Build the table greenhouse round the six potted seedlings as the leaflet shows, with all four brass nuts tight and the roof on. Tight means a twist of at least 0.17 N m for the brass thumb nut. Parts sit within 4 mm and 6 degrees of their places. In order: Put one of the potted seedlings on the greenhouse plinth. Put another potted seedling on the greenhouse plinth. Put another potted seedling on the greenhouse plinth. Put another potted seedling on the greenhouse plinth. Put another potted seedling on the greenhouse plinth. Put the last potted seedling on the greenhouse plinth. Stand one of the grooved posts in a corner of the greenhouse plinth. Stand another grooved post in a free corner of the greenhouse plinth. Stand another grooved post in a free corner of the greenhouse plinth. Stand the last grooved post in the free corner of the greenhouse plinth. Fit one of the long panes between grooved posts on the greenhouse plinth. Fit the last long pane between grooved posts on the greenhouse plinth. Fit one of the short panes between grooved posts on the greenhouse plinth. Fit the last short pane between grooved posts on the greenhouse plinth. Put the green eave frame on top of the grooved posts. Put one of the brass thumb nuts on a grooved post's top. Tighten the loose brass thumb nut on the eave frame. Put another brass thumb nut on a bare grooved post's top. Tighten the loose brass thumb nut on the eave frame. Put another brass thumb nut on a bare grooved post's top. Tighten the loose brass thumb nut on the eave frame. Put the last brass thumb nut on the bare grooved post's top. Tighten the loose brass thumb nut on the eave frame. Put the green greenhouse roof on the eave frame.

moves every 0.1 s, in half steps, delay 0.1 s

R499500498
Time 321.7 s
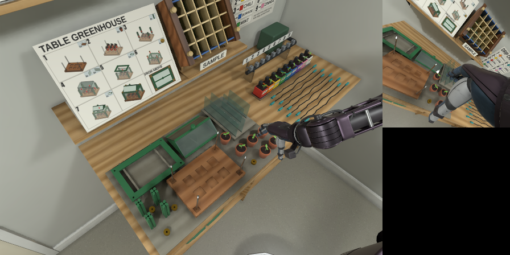C553 R565652349500600500451500587081t513490603i518589604m503590605r489590602l476588586e642596342

hold
R494502499499496498500
R488506503495488496500
R482512509493478493500e495528518
R477518517490472492500e495540525
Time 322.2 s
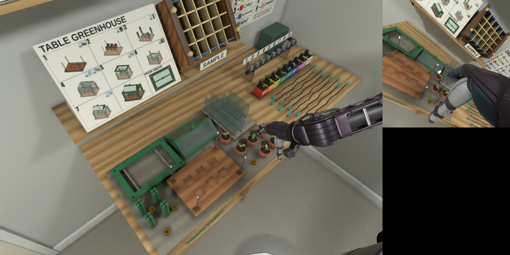C553 R563653349502600498447503585081t513490603i518589604m503590605r489590602l476588586e641597343

R475524523488464493500e493550530
R472530530488458493500e493558533
R473538539490454495500e493566533
R475544547490452499500e496574531
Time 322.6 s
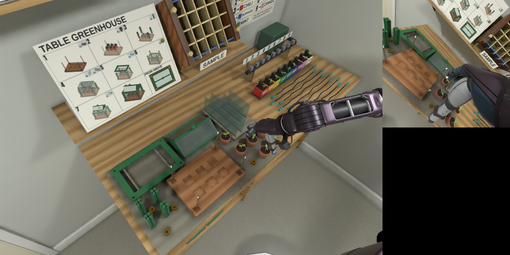C553 R559658354509599491427512568081t513490603i518589604m503590605r489590602l476588586e640606348

R478550554493450504500e498578527
R485556562497450507500e503582524
R492562565499454510500e503580519
R499566565503460512500e505578516
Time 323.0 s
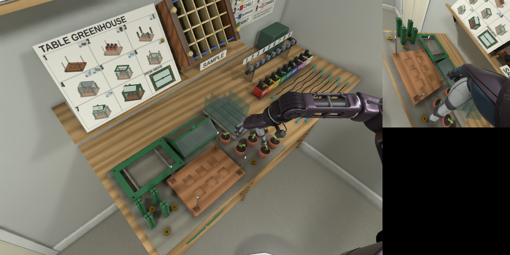C553 R555668366510599490409513539081t513490603i518589604m503590605r489590602l476588586e639621354

R506568565508466512500e509576511
R512568563509470511500
R516566554509476511500
R516556544510482508500
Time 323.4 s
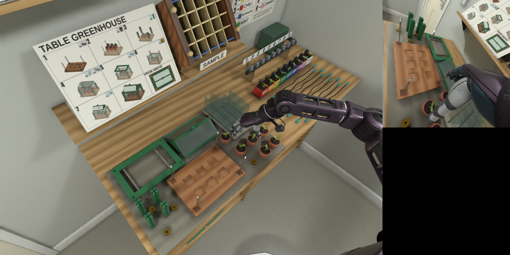C553 R556682380504600495402505517081t513490603i518589604m503590605r489590602l476588586e640636356

R514544534509486506500
R510528520507492503500
R505514508504496502500
hold
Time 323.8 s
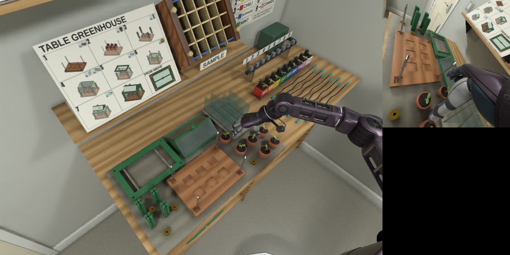C553 R559690386500600500400500509081t513490603i518589604m503590605r489590602l476588586e641644356

hold
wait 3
R498498494
hold
hold
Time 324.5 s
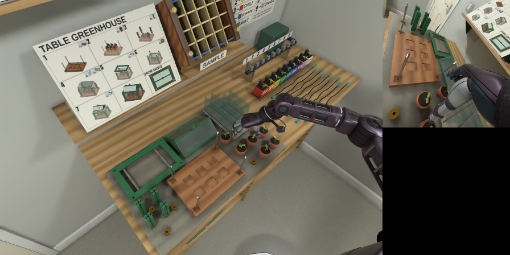C553 R559691386500600500400500508081t513490603i518589604m503590605r489590602l476588586e641644356

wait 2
Ri501500500r500493501l500499501
Rm501500500r500468497l501483506
R498498497i502500500m502500500r501447476l505456499
Rr502454458l506447476
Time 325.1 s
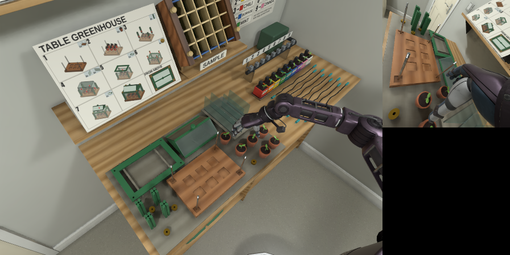C553 R559691386500600500400500508081t513490603i519589604m504590605r489569602l477578590e641644356

Rr501476461l504464460
Rr500496478l501488466
Rr500500494l500501485
Rr501500498l501500497
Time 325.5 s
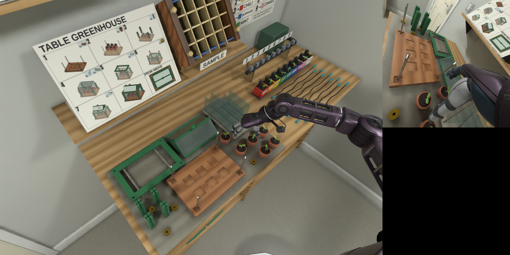C553 R559691386500600500400500508081t513489603i520589604m505590605r491534560l482532553e641644356

R501508497t500510501i500492501m500490500r501500496l501500498
R501522497
R501542497t500507501m500495500
R499558498i500499500
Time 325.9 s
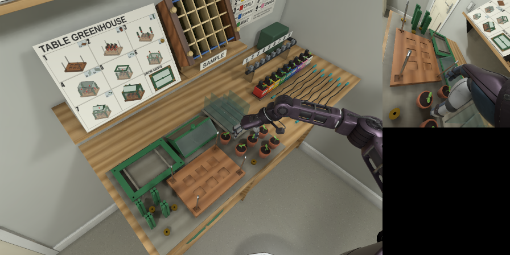C553 R559693386500600500400500508073t513497604i520582605m505582605r492534556l482533550e641645356

R499564498t500508501i500496501m500496500r500500499l500500499
R499554498t500501500i500498500m500497500r499500500l500501500
R501538497t500509501i500495501m500496500r500500499l500500499
R500522496t500497500i500502500m500499500r500500501l500500501
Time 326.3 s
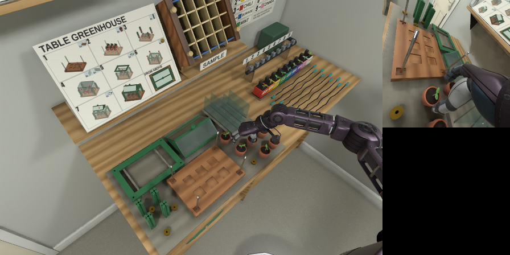C553 R559705386500600500400500508064t513502605i520578606m505579605r491534555l482533550e640651356

R500510496i500501500m500501500
R498504497t500495499m500501500
Ri500500499
R499498498
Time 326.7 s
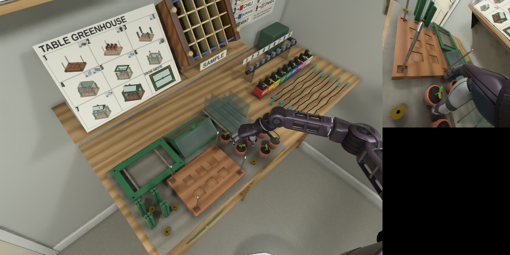C553 R559708386500600500400500508066t513500605i520579606m505579605r492534556l482533550e640653355

hold
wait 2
R501514497500502500500t500505500i500494500m500495500
R502532499
R502542499i500494500m500495500
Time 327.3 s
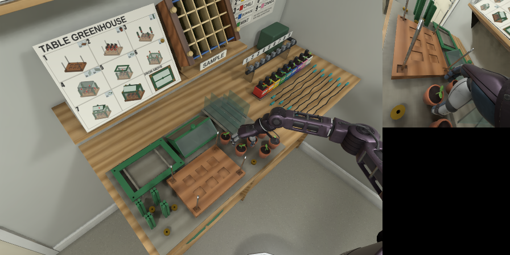C553 R559709386500600500400500509062t513502605i520576605m505577605r492534556l482533550e640654355

R501542497t500504500i500494500m500495500
R500536496t500504500i500494500m500495500
R500526496t500504500i500495500m500495500e499506498
R501512497t500504500i500499500m500495500e498500501
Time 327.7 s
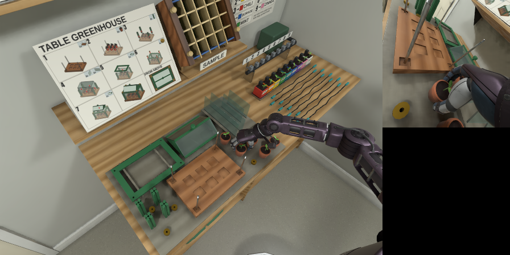C553 R559717386500600500400500509051t513507605i520569605m505570605r492534556l482533550e639658354

Rt500504500i500501500m500495500
R499498498t500504500m500495500
Rt500499500i500499500m500499500
Rt500505500i500497500m500498499r500500499l500500499
Rt500510499i500495500m500496499r500500497l500500498
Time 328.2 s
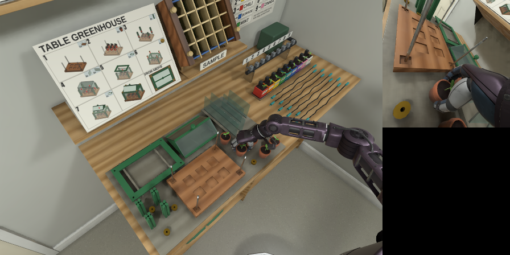C553 R559718386500600500400500509046t513509605i520568605m505567606r492534556l482533550e638658355

Rt501513499i500494500m500494499l501500498
Rm500494499l501500498
Rt501513498i499493499m500492498r500500498l501500498
Rr500500498
Rr500500498l500500498
Rr500500498l500500498
hold
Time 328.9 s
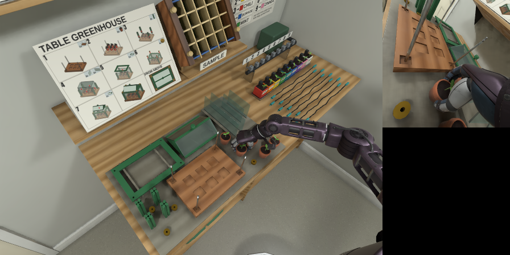C553 R559718386500600500400500509043t513510604i520566605m505566605r492533551l482533546e638658355

Rr500500498l500501498
hold
R501486497
R498470497t500513499r500501498l500501499
R490454485502490499500
R479448471500478500500
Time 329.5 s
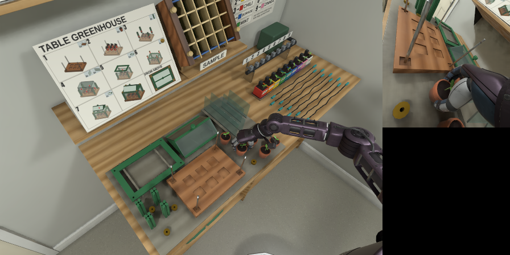C553 R559717386500600500400500509043t513510604i520566605m505566605r492533549l482534544e639657355

R465458453500464500500
R454476439500452500500m500494499r499501499l500501499
R450490432500446500500
R449496431500446500500
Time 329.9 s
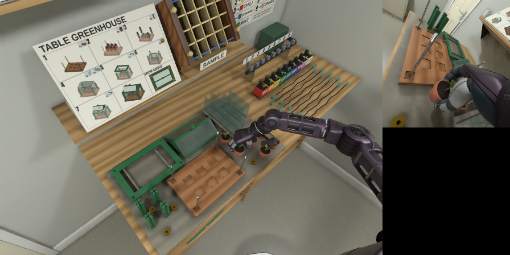C553 R553708379500600500401500487043t512510605i520566605m505565605r492535547l482535543e635655355

R450500432500446500500
R450502432500448500500e432504486
R458506441500456500500
R466508455500464500500
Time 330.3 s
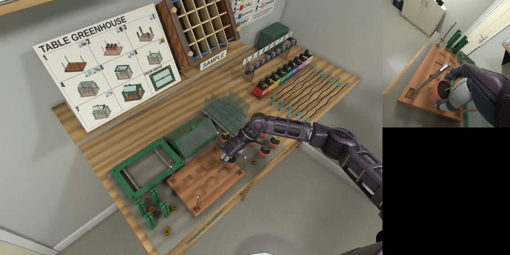C553 R543708366500600500413500451043t512510605i520566605m505566605r491535547l482536543e622657353

R479510471500478500500
R490510485500490500500
R496508493500496500500
hold
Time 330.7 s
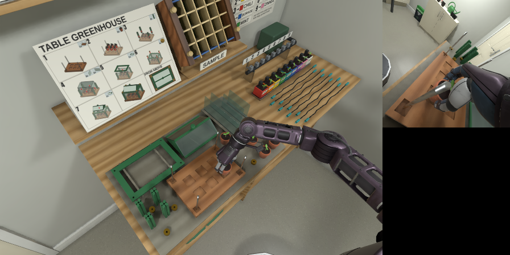C553 R538710359500600500423500437043t512510605i520566605m505566605r491535547l482536543e615658351

hold
R501498497
hold
hold
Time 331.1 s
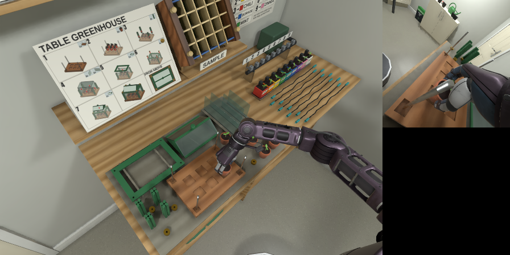C553 R538711359500600500423500436043t512510605i520566605m505566605r491535547l482536543e614659351

hold
R498500497502500499500
R498506497
R498510497
R500510496
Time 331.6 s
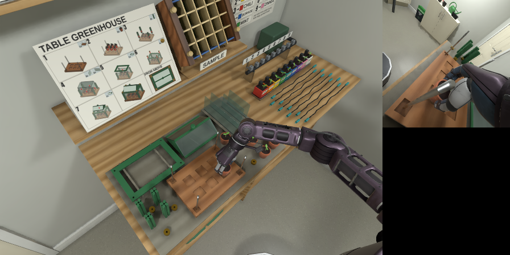C553 R538712359500600500423500436043t512510605i520566605m505566605r491535547l482536543e614659351

R501508497
R501510497
R499508498
Rt502513499r500501500
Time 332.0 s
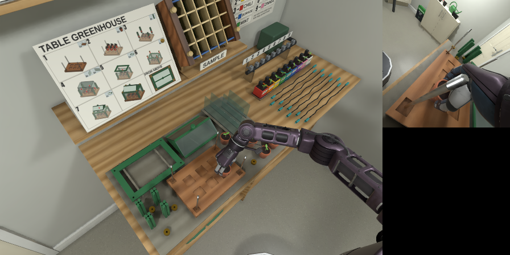C553 R538714359500600500423500436043t512510605i520566605m505566605r491535547l482536543e614660350

hold
hold
R499498498t501508499i500497500m500497499
R501496497t500501500i500499500m500499500
Rt499498500i500502500m500502500r500499500
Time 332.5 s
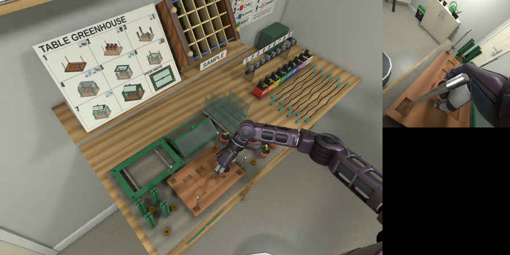C553 R538714359500600500423500436043t513510605i520566605m505566605r491536547l482536543e614660350

Rt499496500i500504500m500504500
R498496497t500496500i500505500m500505500
Rt500497500
Rt500499500m500503500r500500502l500499503
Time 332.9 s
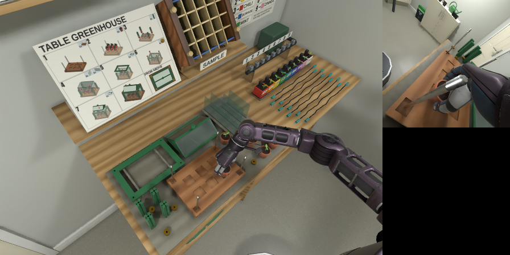C553 R538714359500600500423500436052t513506605i520571605m505570605r491535547l482536543e614660350

R501488497t500501500r500499505l501498504
R501466497l501497504
R499438498l500499504
R498414497r500500502e506450513
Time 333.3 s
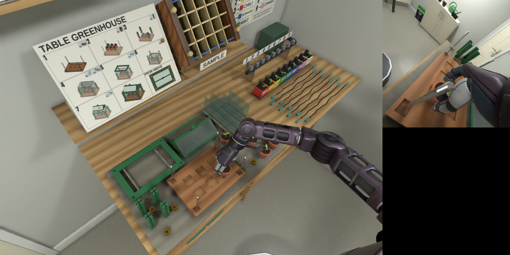C553 R538709359500600501423500436053t513506605i520572605m505572605r492534551l482533547e614659351

R498402497l500500502
R501398497r500500502
R501406497l501500501e502444506
R500420496r500500502e502442503
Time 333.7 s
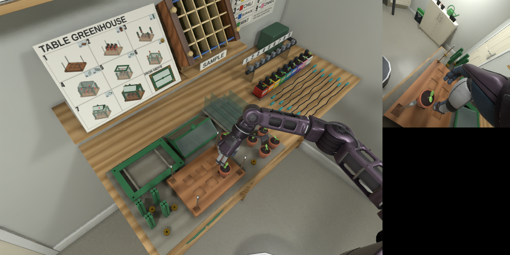C553 R538690359500600501423500436053t513506605i520572605m505572605r492534554l482533549e616649353

R500446496e499456503
R498474497
R499492498
hold
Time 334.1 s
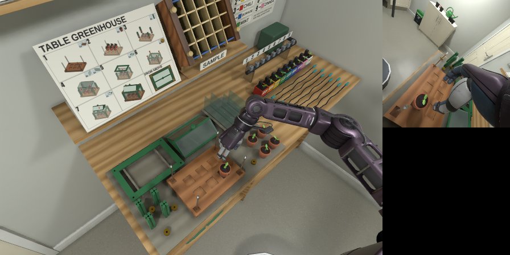C553 R538681359500600501423500436053t513506605i520572605m505572605r492534555l482533550e616640354

hold
B503503504
B512511514
B523521527
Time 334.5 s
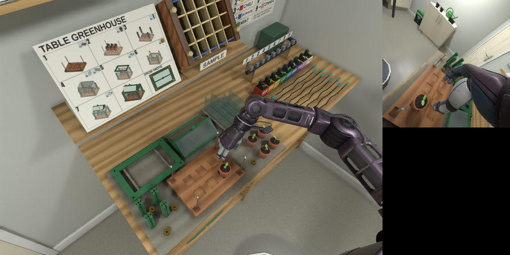C553 R536681359500600501424500435053t513506605i520572605m505572605r492534555l482533550e615640354

B532530539
B537535545
B537534544
B531529537
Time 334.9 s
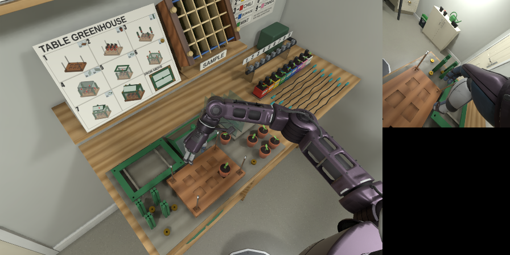C553 R503681355500600500432501427053t513506605i520572605m505572605r492534555l482533550e585640358

B522520526
B510509512
hold
hold
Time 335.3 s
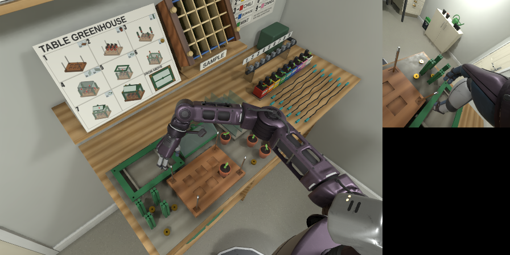C553 R485681350501600501437501422053t513506605i520572605m505572605r492534555l482533550e564640361

hold
hold
hold
hold
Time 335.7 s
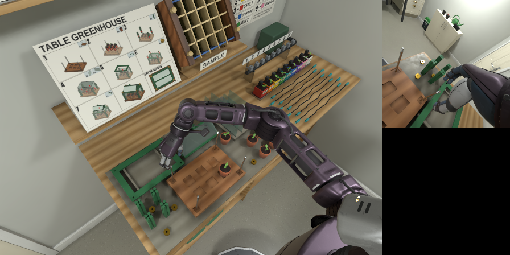C553 R487681351500600500437500422053t513506605i520572605m505572605r492534555l482533550e564640360

hold
R521498515500506500500t500495500i500505500m500505500
R540500534500514500500t500493500i500507500m500507500
R563500557500524500500
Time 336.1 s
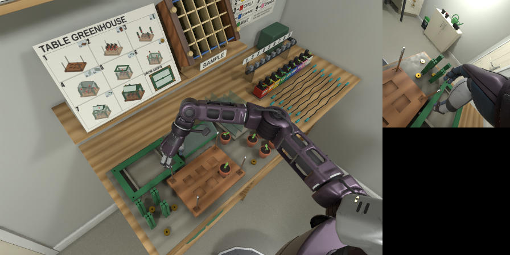C553 R489681353500600500435500424058t513504605i520574605m505575605r492534555l482533550e566640361

R577498569500528500500
R586498575500530500500e598496530
R589498576500532500500e598496523
R587498577500532500500e593496516
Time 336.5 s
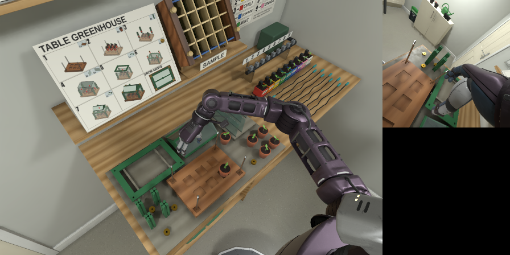C553 R503681365500600500423500436067t513499605i520578605m505579605r492534555l482533550e583641367

R585500577500530500500e585500507
R585500577500530500500e580500503
R586500575499532498500e575500499
R586500575501532497500e571498495
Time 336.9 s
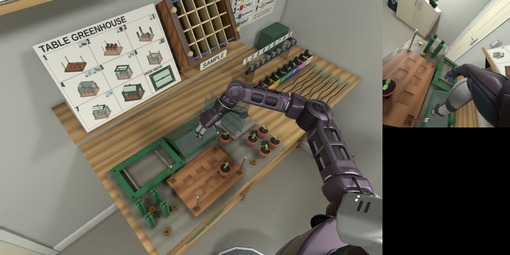C553 R522681383499600500410499457067t513499605i520579605m505579605r492534555l482533550e601640369

R585504574502530499500e565500494
R580522570500528500500e555506493
R571548564500526500500e545518493
R549578543502518499500
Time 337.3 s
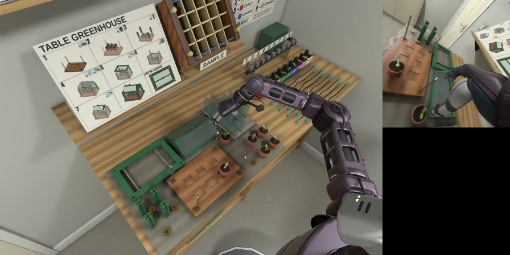C553 R539684397500600500403500476067t513499605i520579605m505579605r492534555l482533550e614641368

R527596523502510499500
R510592508
R503576501
R500550496
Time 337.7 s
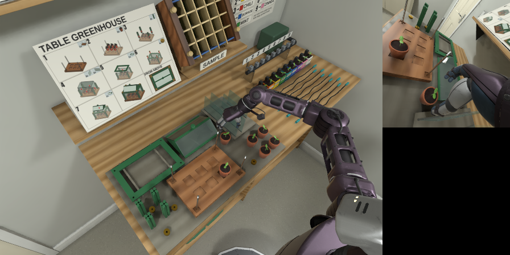C553 R545702402500600500402500483067t513499605i520579605m505579605r492534555l482533550e617648367

R498528497
hold
hold
R501498497
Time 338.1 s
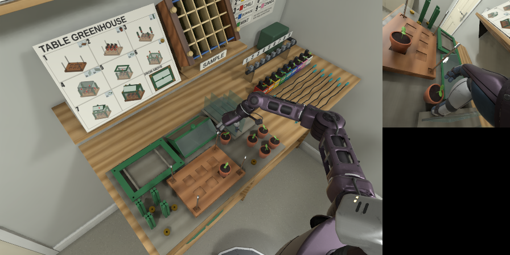C553 R544707402500600500402500483067t513499605i520579605m505579605r492534555l482533550e616651366

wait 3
R496516498t500504500i500494500m500495500
R493532497
R495542496t500504500m500495500
R498542497t500504500i500495500m500495500
